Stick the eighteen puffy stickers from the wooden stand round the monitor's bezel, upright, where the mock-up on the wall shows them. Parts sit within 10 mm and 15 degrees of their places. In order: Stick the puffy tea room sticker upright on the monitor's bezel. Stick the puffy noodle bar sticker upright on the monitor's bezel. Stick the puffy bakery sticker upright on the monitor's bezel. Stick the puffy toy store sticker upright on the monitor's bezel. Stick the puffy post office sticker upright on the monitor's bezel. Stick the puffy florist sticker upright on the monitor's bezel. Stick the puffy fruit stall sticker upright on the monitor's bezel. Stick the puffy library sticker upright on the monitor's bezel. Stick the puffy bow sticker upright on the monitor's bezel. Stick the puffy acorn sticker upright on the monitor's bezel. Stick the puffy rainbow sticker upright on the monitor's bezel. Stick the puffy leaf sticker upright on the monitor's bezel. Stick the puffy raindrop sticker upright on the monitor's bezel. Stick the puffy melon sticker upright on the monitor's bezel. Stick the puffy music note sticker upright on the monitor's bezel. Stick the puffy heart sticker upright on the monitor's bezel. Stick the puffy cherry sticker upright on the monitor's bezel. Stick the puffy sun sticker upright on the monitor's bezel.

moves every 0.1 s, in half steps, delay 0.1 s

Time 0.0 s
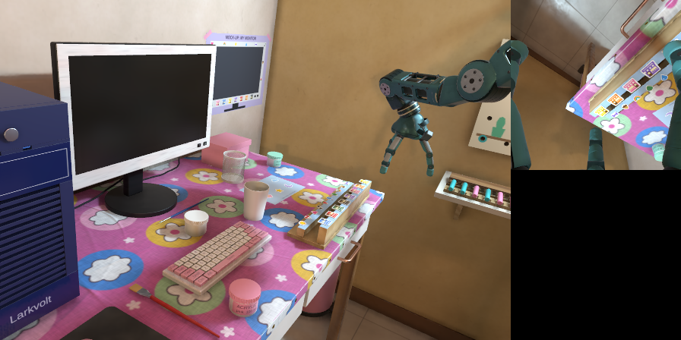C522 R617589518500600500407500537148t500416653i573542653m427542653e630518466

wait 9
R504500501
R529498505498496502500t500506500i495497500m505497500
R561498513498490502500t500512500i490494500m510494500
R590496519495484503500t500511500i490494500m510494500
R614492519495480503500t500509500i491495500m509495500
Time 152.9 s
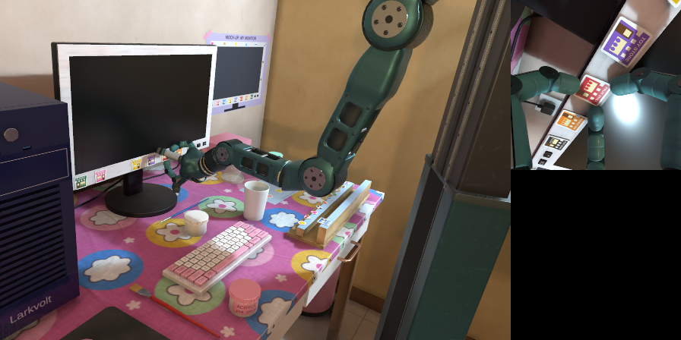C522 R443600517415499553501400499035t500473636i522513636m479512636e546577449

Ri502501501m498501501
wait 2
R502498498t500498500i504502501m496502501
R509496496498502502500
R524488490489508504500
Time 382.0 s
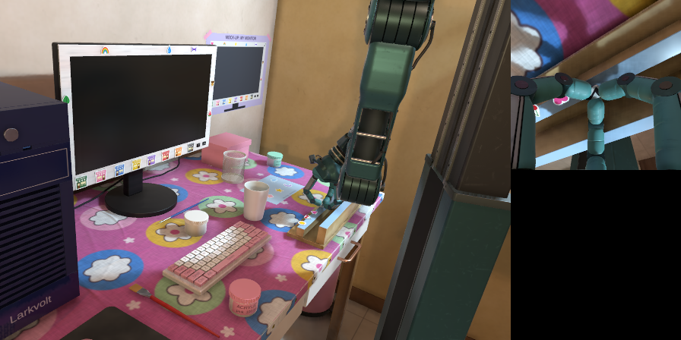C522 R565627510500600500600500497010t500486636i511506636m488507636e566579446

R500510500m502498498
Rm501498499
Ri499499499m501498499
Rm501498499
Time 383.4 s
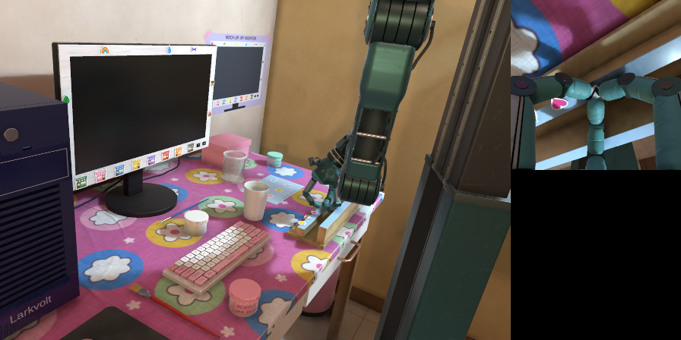C522 R564628510501600500600499496011t500485636i511506636m489507636e566579446

Rt500497500i503502500m497502500
Rt500495500i505503500m494503500
Rt500496500i505503500m493504501
Rm492504501
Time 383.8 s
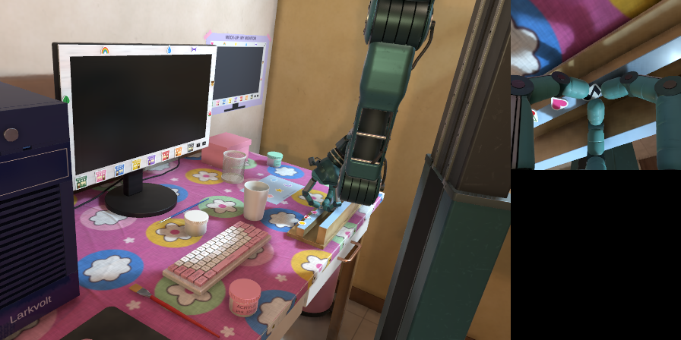C522 R564628511501600500600499496018t500481636i515509636m487508635e566579446

Rm493504502
Rm494504502
Rm495503502
Rm496502502
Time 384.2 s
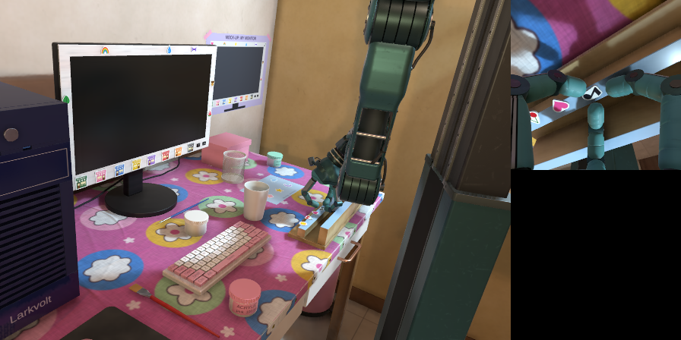C522 R564628511501600500600499496025t500480636i518510637m482511636e566579446

hold
Rm498501502
Rm499500501
Rm500500501
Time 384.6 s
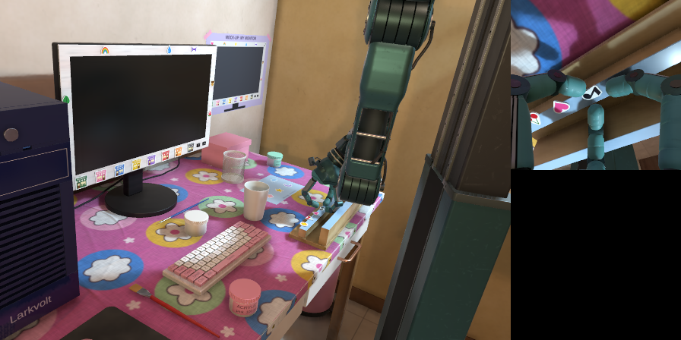C522 R564628510501600500600499496027t500479636i518510637m480512637e566579446

hold
Rt500501500i499499500m501499500
R500498500i498499499m503498498
R500494500t500502499i497498498m504498497
R500476500504504501500
R498456500508510499500t500500501i500500501m501500501
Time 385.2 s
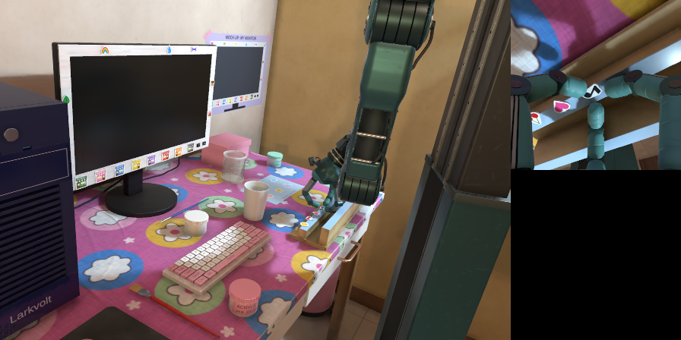C522 R565627510501600500600499496021t500481636i516509635m483510636e566579446

R496442497511522498500t500499500i500500501m501500500
R495436495511534498500t500501500i499499500m502499500
R499456494502542502500t500501500i501500500m501500500
R503486493491542504500t500500501
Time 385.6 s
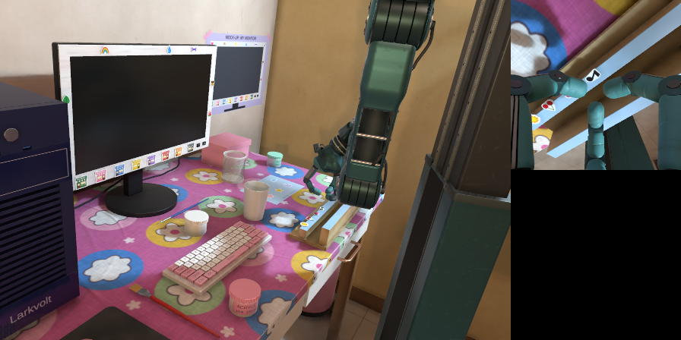C522 R564614510502600507597500477020t500481636i515509636m484509636e565579441

R507522497491532504500i501501501
R504550503493518503500
R500556502
R498546500498502500500
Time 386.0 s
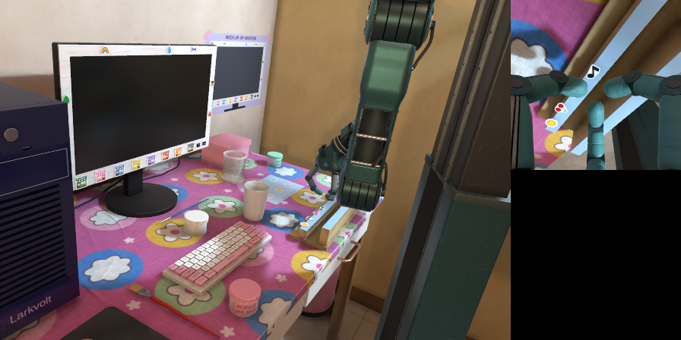C522 R565621509500600500590500457021t500481637i516509637m484509636e564579440

R498526498
R500510500
hold
hold
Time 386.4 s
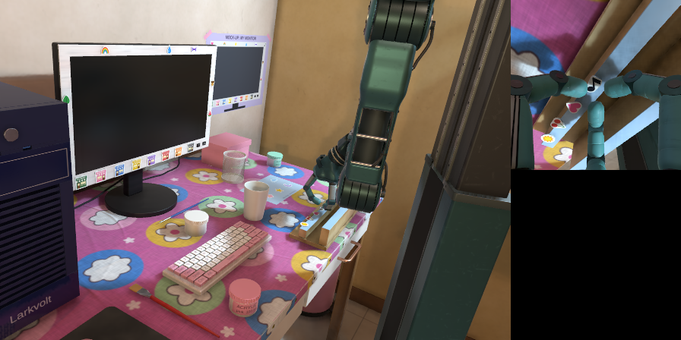C522 R565626509500600500590500457021t500481637i516509637m484509636e564579439

R500508500
R500516500
R500516500
R502510502
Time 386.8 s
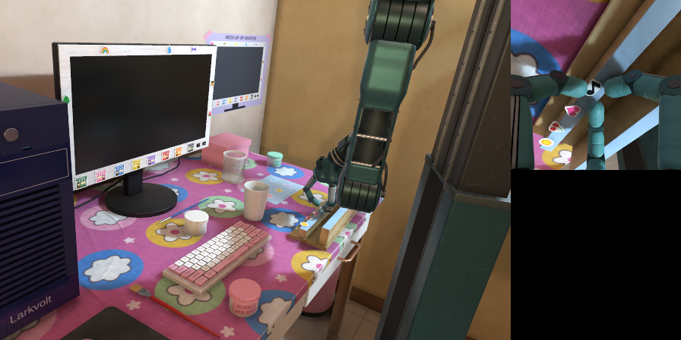C522 R565628509500600500590500457021t500481637i516509637m484509636e564580438

hold
R500502500
hold
hold
R498496500
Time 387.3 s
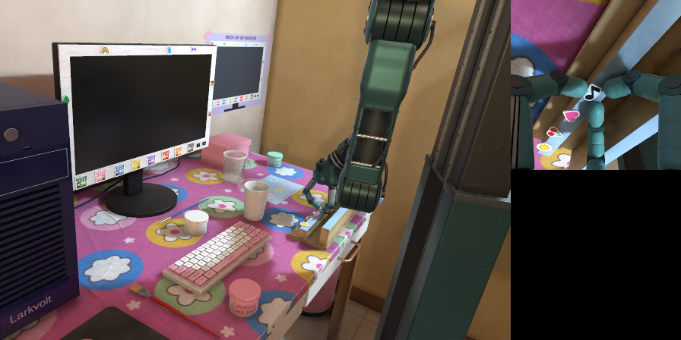C522 R565629510500600500590500457020t500481637i516509636m484509636e564579438

R498492500i501501501
R500496500i501500500
R500502500
hold
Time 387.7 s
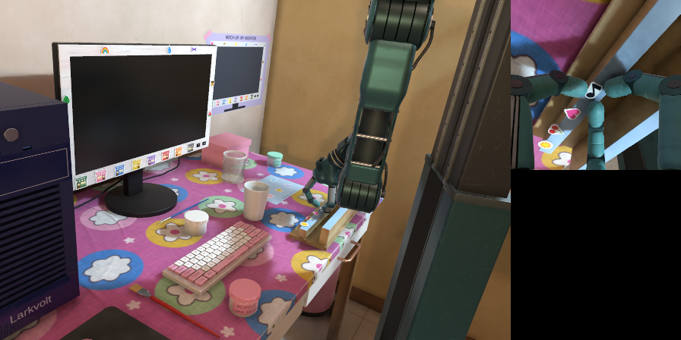C522 R565628509500600500590500457021t500481637i516510637m484509636e564580439

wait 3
R500498500
R500500500
R500502500
hold
R500502500
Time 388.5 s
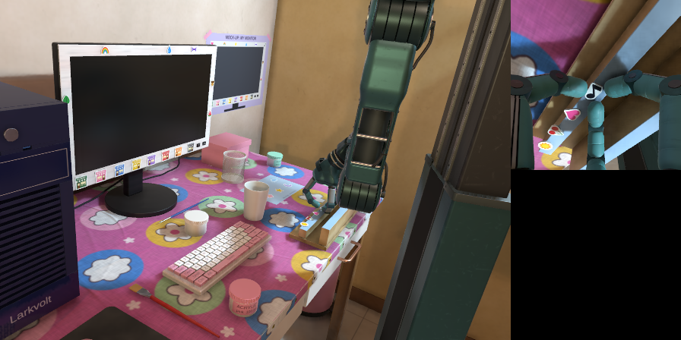C522 R565628509500600500590500457021t500481637i517510636m484509636e564580438

hold
hold
R500496500
R500494500
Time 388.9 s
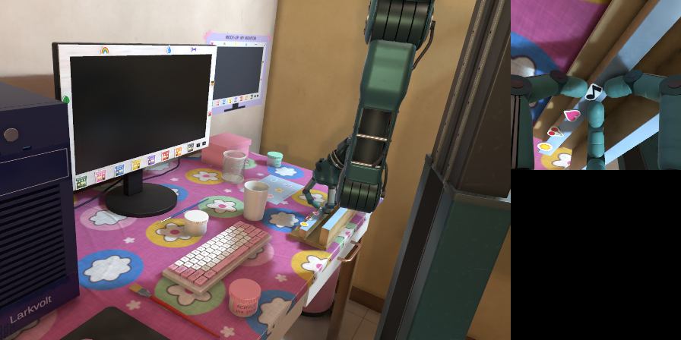C522 R565628509500600500590500457021t500481637i516510636m484509636e564580438

R500498500
R500504500
hold
hold
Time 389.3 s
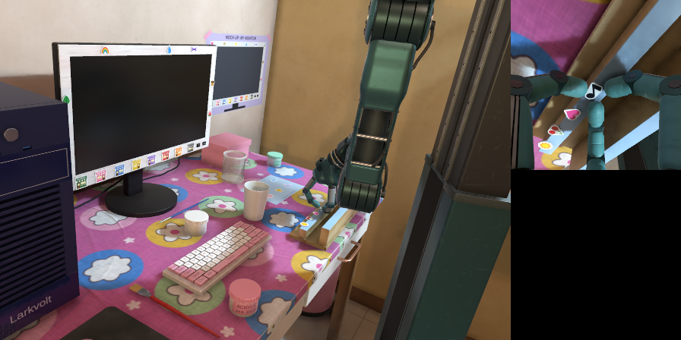C522 R565628509500600500590500457021t500481637i516510636m484509636e564580438

hold
Rt500505500i496498500m504498501
hold
Rt500505500i496498500m504498500
Rt500505500i496497500m505497500
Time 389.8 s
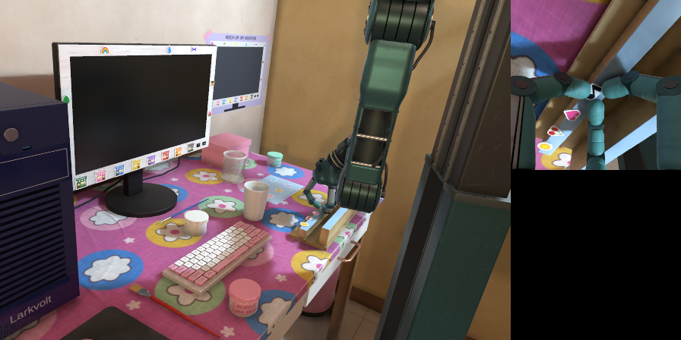C522 R565628509500600500590500457013t500486637i513508637m487507637e564579438

Rt500500499i499499499m502499499
Rt500501498i497498497m503498497
hold
hold
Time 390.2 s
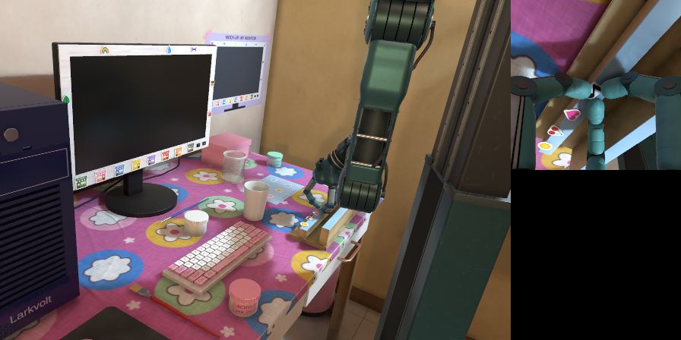C522 R565628509500600500590500457013t500485637i513508637m487507637e564580438

hold
R500496500
R500488500502500500500
R498466502506498503500
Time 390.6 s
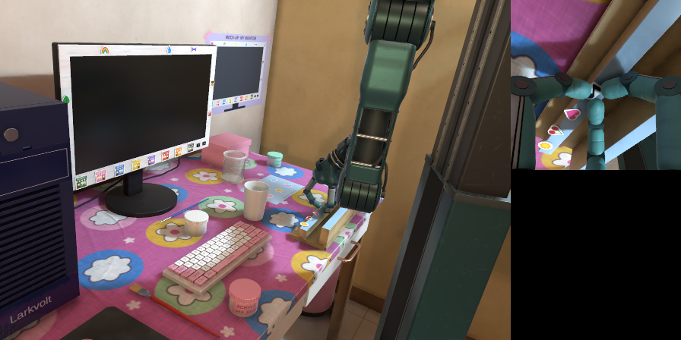C522 R565627510500600501590500457013t500485637i513508636m487507637e564580438

R491446504511494508500
R477426512520490512500
R461414521530486516500
R445414531533482520500
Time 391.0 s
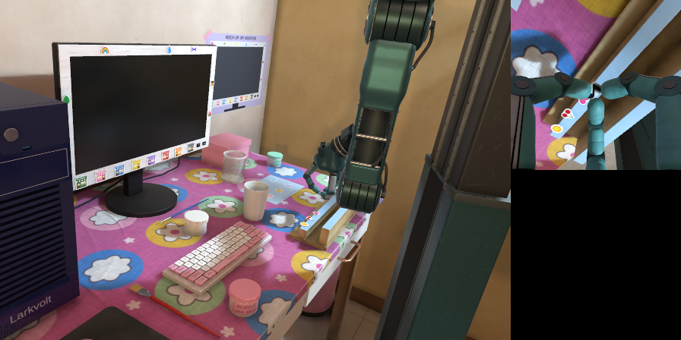C522 R560612513491598515593514465013t500485637i513508636m487507637e564580438

R434416539534478523500
R429420544534478523500
R427422543534478525500
R425422541536478525500
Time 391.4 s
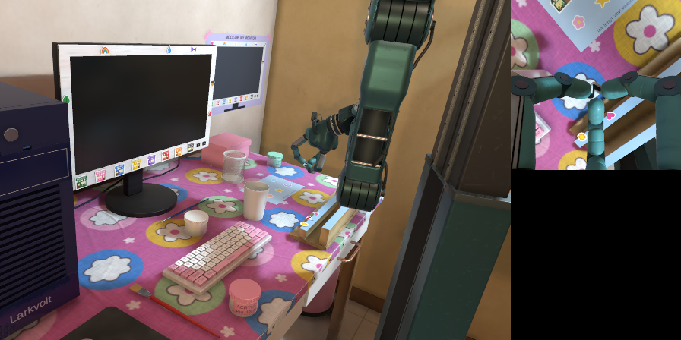C522 R544594522471589536592536486013t500485637i513508636m487507637e565579441

R425420541536480523500
R426420539534480523500
R428420539534480525500
R428420539534480525500
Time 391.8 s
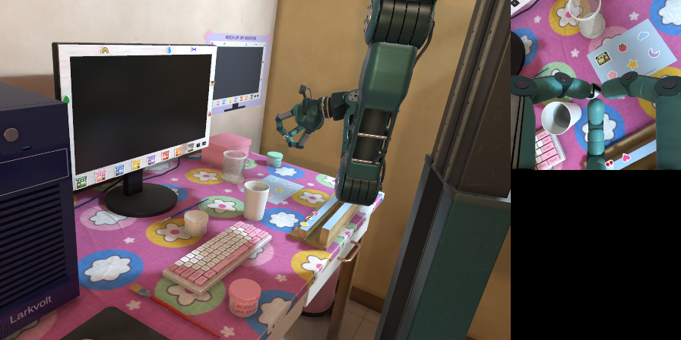C522 R527576531451570552585551511013t500485637i513508636m487507637e565579448

R426418537532480524500
R424418537532482522500
R424418535532482522500
R424418535532482522500
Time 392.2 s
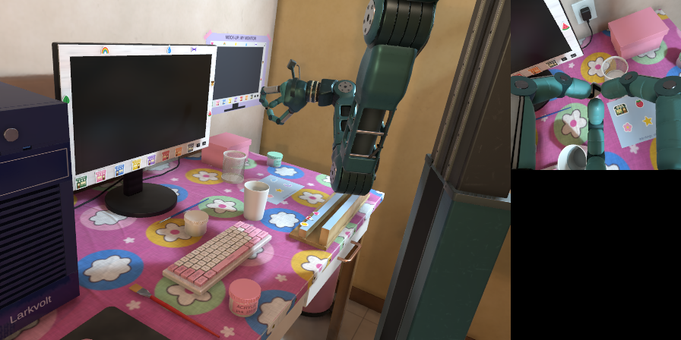C522 R510557540433547558572559536013t500485637i513508636m487507637e563577458

R424418535532484524500
R422418534532484524500
R423416532530486522500
R423422532529488520500
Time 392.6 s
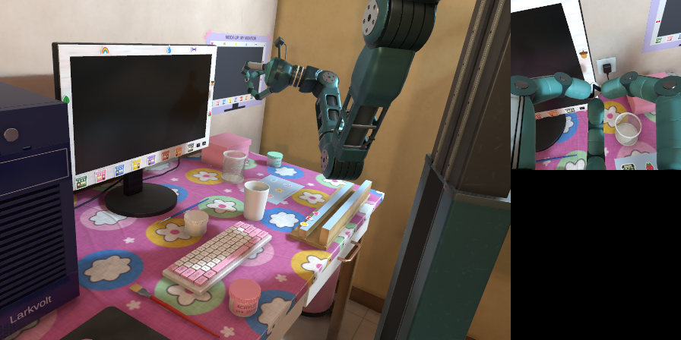C522 R493538547420521557557558558013t500485637i513508636m487507637e558573470

R422434534525488517500
R428452535521490516500
R437472535516494513500
R447486531511498508500
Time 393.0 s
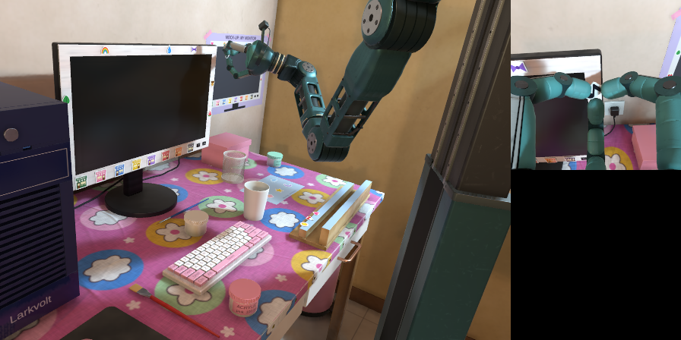C522 R477527555415502553546554571013t500485637i513508636m487507637e551566481

R459492523507500505500
R478496510
hold
R502500500
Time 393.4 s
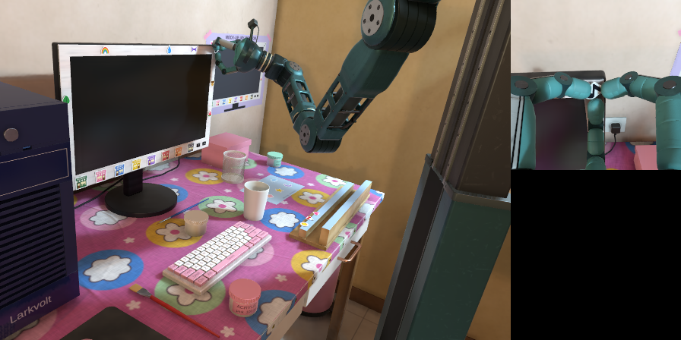C522 R471526558415498553544553573013t500485637i513508636m487507637e548564484

hold
hold
R496500501
R493500505
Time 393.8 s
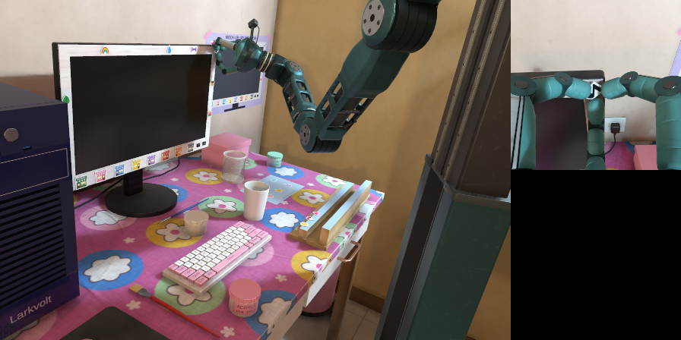C522 R471526558415499553544553572013t500485637i513508636m487507637e547564484

hold
R498500500
hold
hold
R500500500t500503498i497497497m503497498
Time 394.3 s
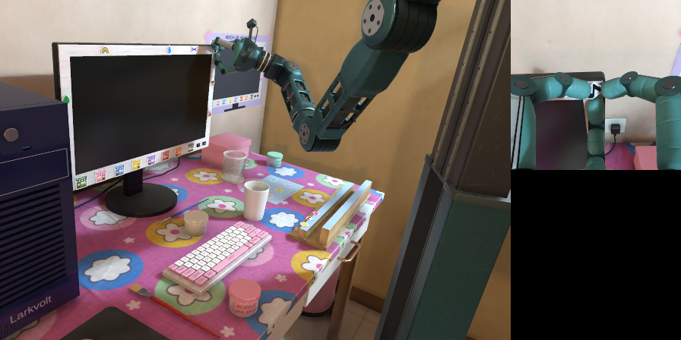C522 R470526559415499553544553572013t500485637i513508636m487507637e547563484

Rt500505497i494495495m506496496
Rt500506496i492494494m507495495
Ri492494494m507495495
R496500501i492494494m507495495
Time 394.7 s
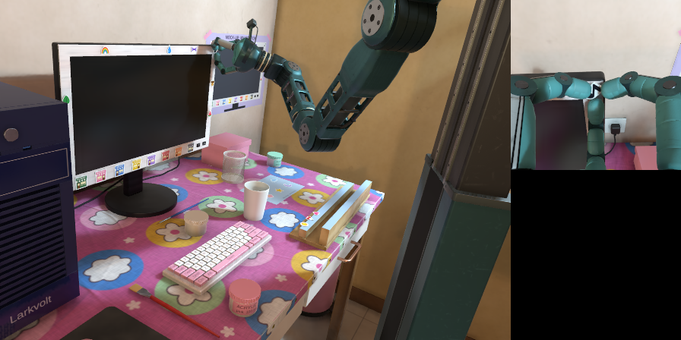C522 R470526559415499553544553572013t500485637i513508636m487507637e547563484

R493500505i492494494m507495495
Ri492494494m507495495
Ri492494494m507495495
Ri492494494m507495495
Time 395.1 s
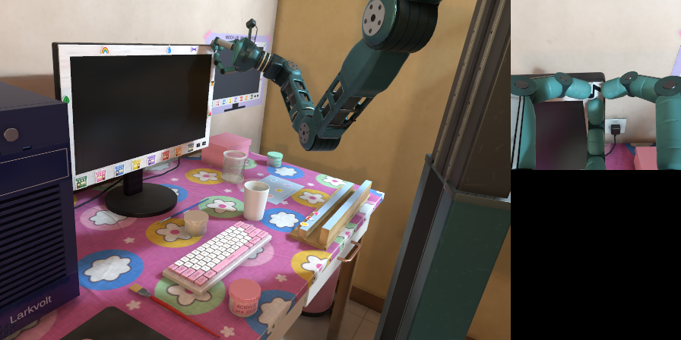C522 R470526559415499553544553573013t500485636i513508636m487507637e547563485

Ri492494494m507495495
Ri492494494m507495495
R495502503i492494494m507495495
Ri492494494m507495495
Ri492494494m507495495
Ri493494494m507495495
Ri493494494m507495495
Ri493494494m507495495
Ri493494494m507495495
R493500505i493494494m507495495
Ri493494494m507495495
Ri493494495m507494495
Ri493494494m507494495
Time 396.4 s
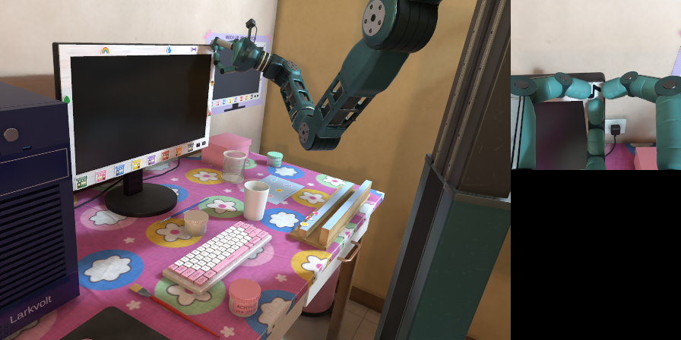C522 R470526559415499553544553573013t500485636i513508636m487507637e547563485

Ri493494494m507494495
Ri493494494m507494495
Ri493494494m507494495
R493502503i493494494m507494495
Ri493494494m507494495
Ri493494494m507494495
Ri493494494m507494495
Ri493494494m507494495
Ri493494494m507494495
Ri493494494m507494495
R491500504i493494494m507494495
Ri493494494m507494495
Ri493494495m507494495
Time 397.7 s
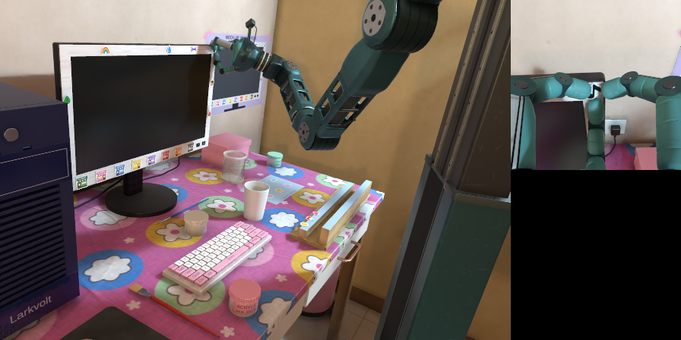C522 R469526560415499553544553572013t500485636i513508636m487507637e546562485

Ri493494495m507494495
Ri493494495m507494495
Ri493494494m507494495
Rt500504497i494495495m506496496
Rt500501499i498498499m502498499
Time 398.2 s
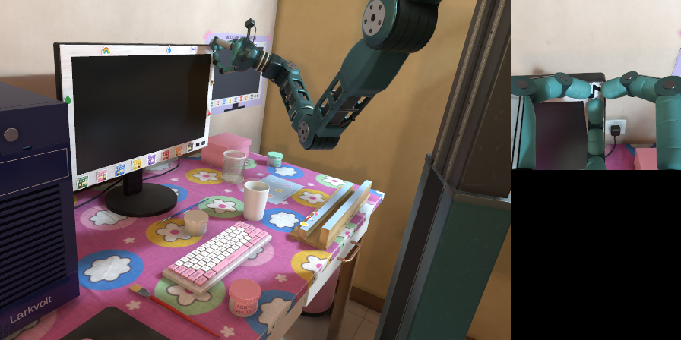C522 R469526560415499553544553572013t500485636i513508636m487507637e546562485

R495500503t500499500i501500500m499500500
Ri501501500m499501500
Rt500499500
R498500502
R500500500
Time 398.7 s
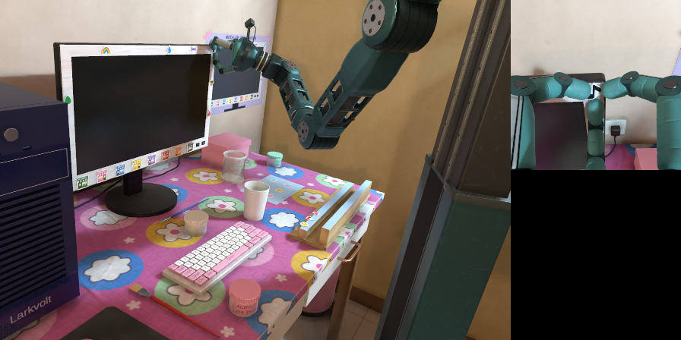C522 R469526560415499553544553573014t500485635i514508636m487507636e546562486

Rt500499501
Rt500499501m499501501
hold
Rt500499501
Rt500496501i502501500m496502501
R502500498t500494501i503502500m495503501
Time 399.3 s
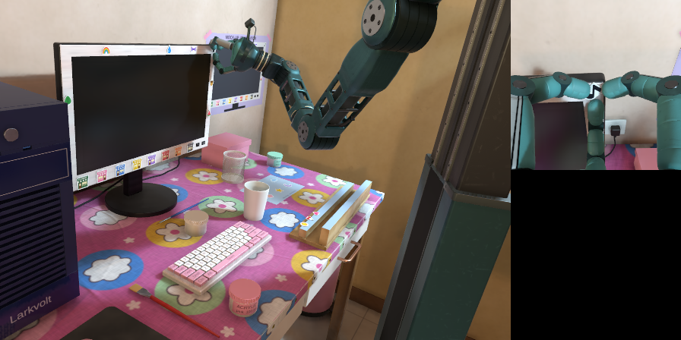C522 R469526560415499553544553572016t500484636i514508636m486508636e546562485

R509500494t500494501m494503501
R528504483496500497500t500498500m497502500
R548510470491502494500m500500499
R571524458484506489500t500501499
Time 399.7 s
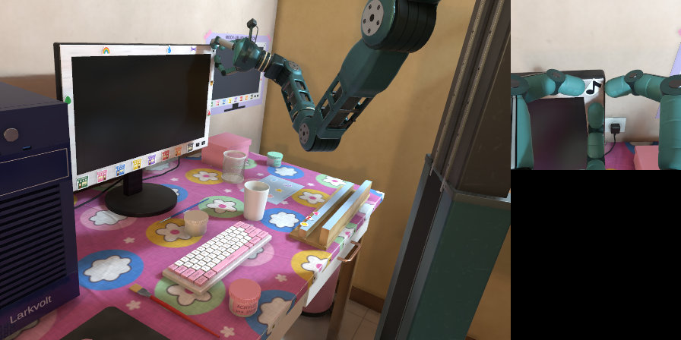C522 R473527557415501553545554571026t500478637i517510636m481511637e550565482

R581540450478510486500
R580560452475512483500t500501500
R577576455471514480500
R575582457469516480500
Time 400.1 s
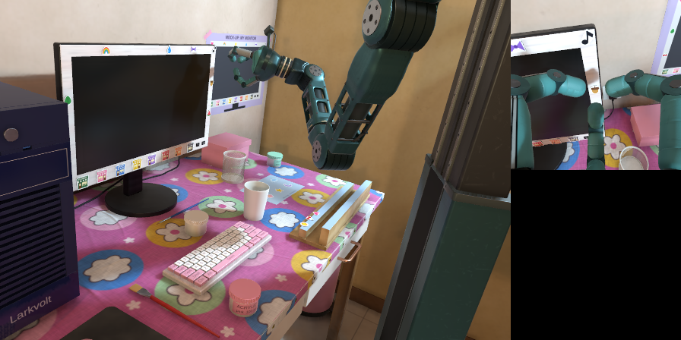C522 R490537547421520558557559558024t500479636i517510636m482510636e558573468

R573582459467516480500
R571582458467516480500
R569582456467518480500
R569582456465520479500
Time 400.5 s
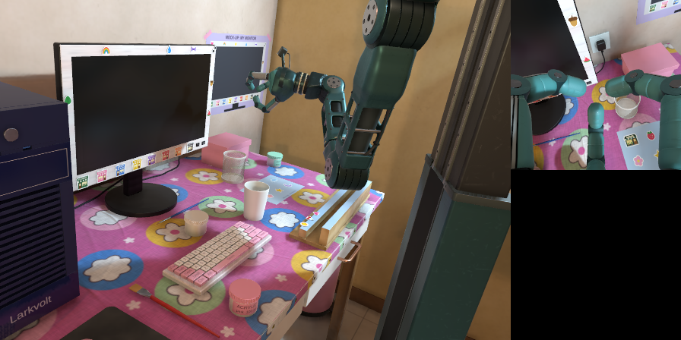C522 R507556538433545559572561535024t500480636i517510636m482510636e563578453

R569580456466520477500
R567580456466520477500
R568580454466520477500
R568580454464522477500
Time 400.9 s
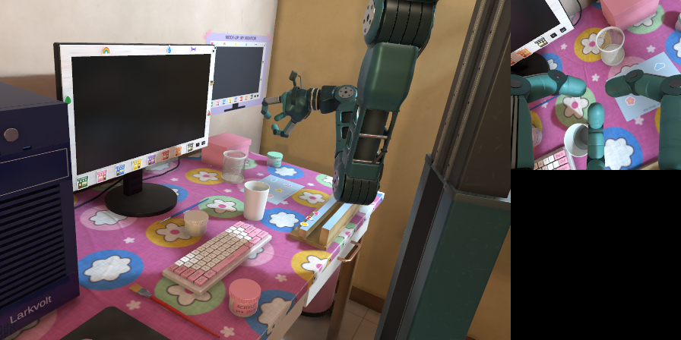C522 R522575528451569553584554508024t500480636i517510636m482510636e564579441

R566578453464522477500
R566576451464522477500
R566576451463522479500
R566576451464524477500
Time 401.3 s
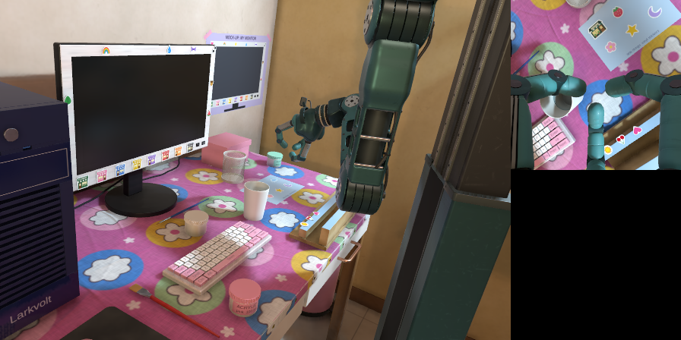C522 R538592517471588538591538481024t500480636i517510636m482510636e563579433

R566576451464524477500
R559576454466522477500
R552576461467520480500
R536572472472516485500
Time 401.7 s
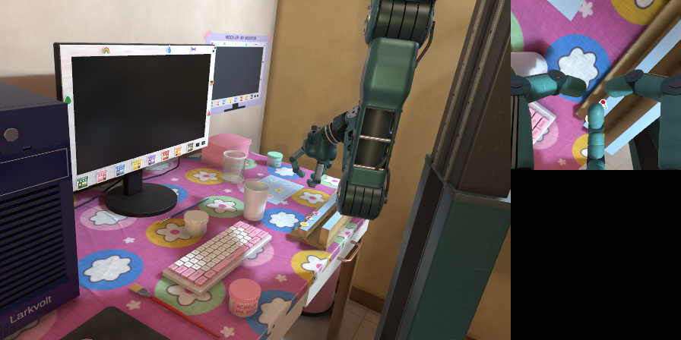C522 R552609506491598516590515458024t500480636i517510636m482510636e562579428

R523568484478512488500
R512560492484508489500
R507546497489506492500
R502524500
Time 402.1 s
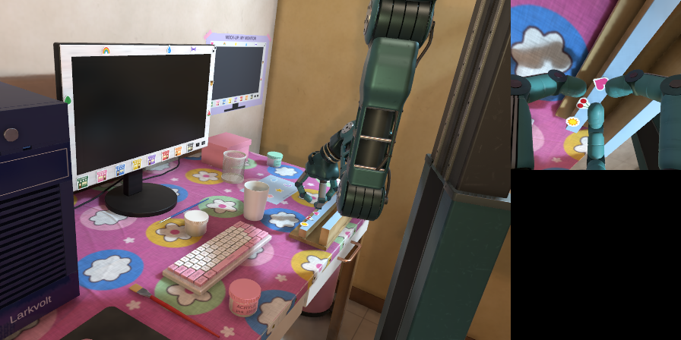C522 R557624502501600500586500449024t500480636i517510636m482510636e563579429

hold
hold
hold
R505498493500502500500
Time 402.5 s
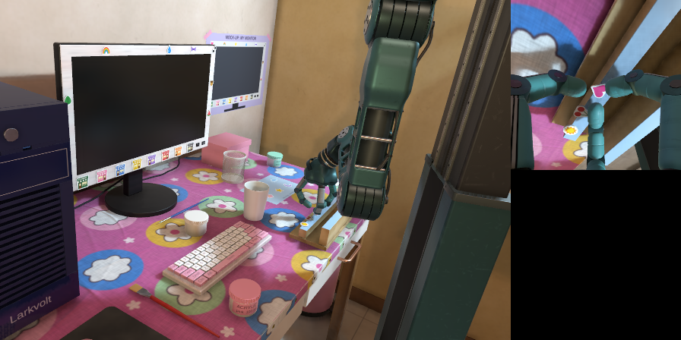C522 R557625502502600500586498449024t500480636i517510636m482510636e563579429

R510498490498504500500
R507500493
R503500496
hold
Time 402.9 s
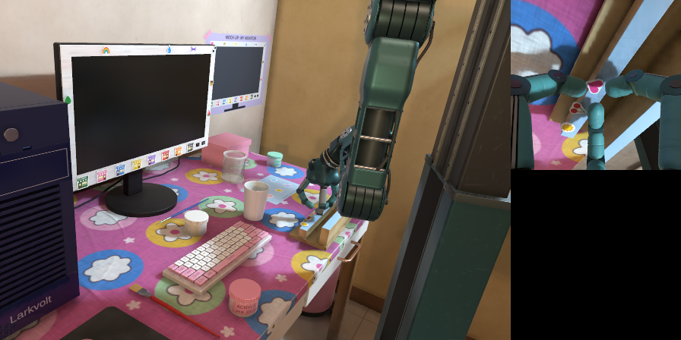C522 R558625500502600499585498447024t500480636i517510636m482510636e562579428

hold
R500510500
R500518500
R500516500
R500510500
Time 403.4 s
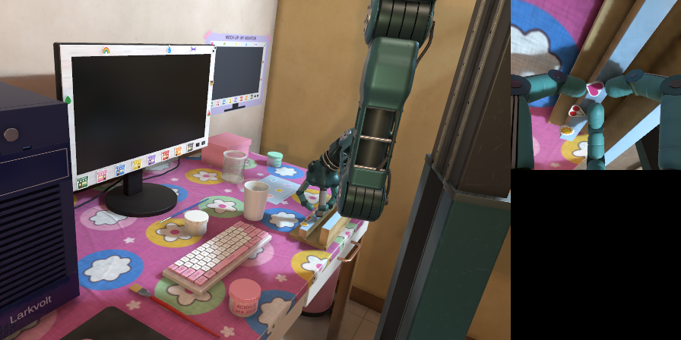C522 R558628500502600499585498447024t500480636i517510636m482510636e562579427

R500506500
hold
hold
R500496500
R500492500
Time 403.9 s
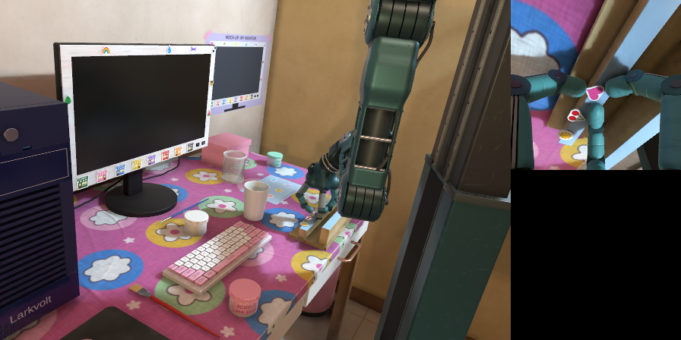C522 R558629500502600499585498447024t500480636i517510636m482510636e562579427

R500496500
R500502500
hold
hold
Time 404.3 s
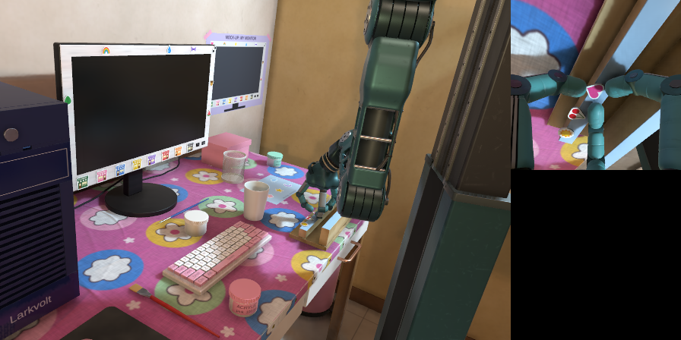C522 R558628500502600499585498447024t500480636i517510636m482510636e562579427

hold
R500498500
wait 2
R500502500
hold
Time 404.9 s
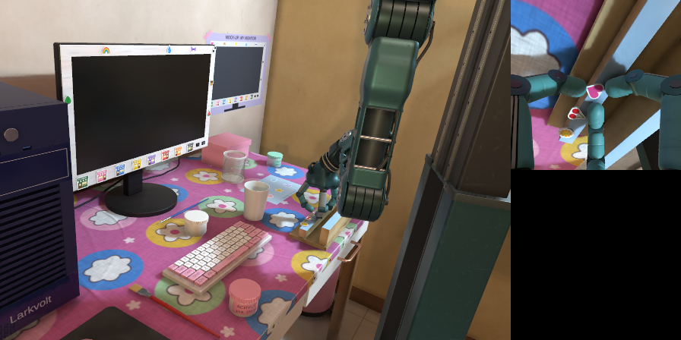C522 R558628500502600499585498447024t500480636i517510636m482510636e562579427

hold
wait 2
R500498500
hold
R500502500
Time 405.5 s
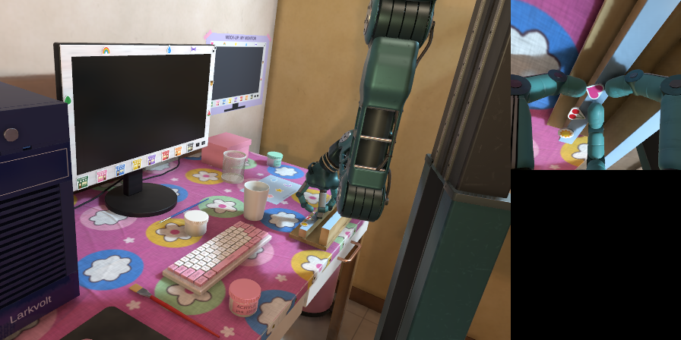C522 R558628500502600499585498447024t500480636i517510636m482510636e562579427

hold
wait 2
Rt500505500i496498500m504498500
hold
Ri496498500m504498500
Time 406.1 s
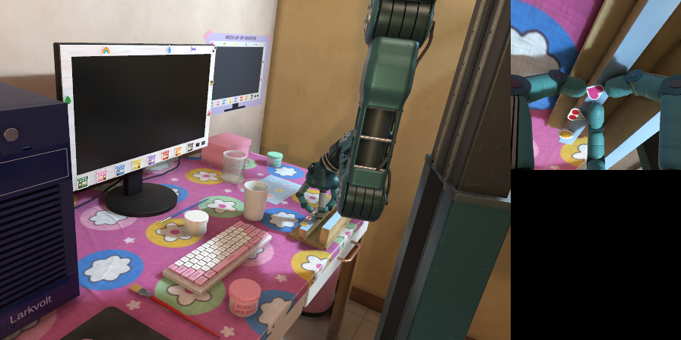C522 R558628500502600499585498447020t500482637i516509636m484509636e562579427

Rt500499499i496498500m504498500
Ri500500499m502499500
Rt500502498i497498498m502499498
Rm502499498
